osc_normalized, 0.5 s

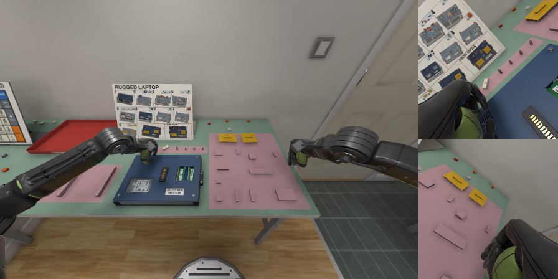R 430 -303 909, -1 0 -100, 100 -1 -1, 0, tips 21 44 80, 17 46 124, 6 43 75, -10 41 66, -23 39 59. L 501 247 849, -2 0 -100, -99 16 2, 8, tips 18 -30 106, 18 -64 108, 6 -43 74, -9 -40 66, -22 -39 59. Base. Head 0 42. Camera 105 0 1321, 74 0 -67, 0 -100 0

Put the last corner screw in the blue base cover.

[0.002, -0.003, -0.002, 0.001, 0.003, 0.000, 1.00, 0.000, 0.000, 0.000, 0.000, 0.000, 0.000, 0.000, 0.000, 0.000, 0.000, 0.000, 0.000, 0.000, 0.000, 0.000, 0.614, -0.376, -0.054, 0.009, 0.002, 0.195, 0.82, 0.000, 0.000, 0.000, 0.000, 0.000, 0.000, 0.000, 0.000, 0.000, 0.000, 0.000, 0.000, 0.000, 0.000, 0.000, 0.000, 0.000, 0.000, 0.000, 0.000]
